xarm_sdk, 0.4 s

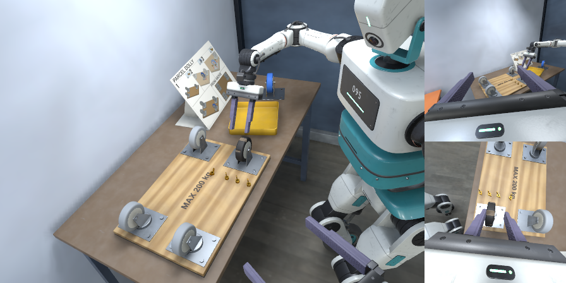R 448 -247 185, 28 39 -88, 82 -57 1, 52. L 460 406 427, 46 -89 -7, -89 -46 3, 128. Base. Camera 536 686 919, 2 -77 -64, -98 10 -15
right.set_servo_cartesian([447.9, -246.6, 185.4, 179.4, -28.6, 55.4])
right.set_gripper_position(345)
left.set_servo_cartesian([460.0, 405.8, 427.0, 156.8, -85.7, -39.4])
left.set_gripper_position(850)
base.move(0.0, 0.0, 0.0)

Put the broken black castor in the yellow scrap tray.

right.set_servo_cartesian([422.2, -257.7, 183.3, 180.1, -33.7, 55.5])
left.set_servo_cartesian([460.5, 406.0, 426.6, 156.8, -85.6, -39.3])
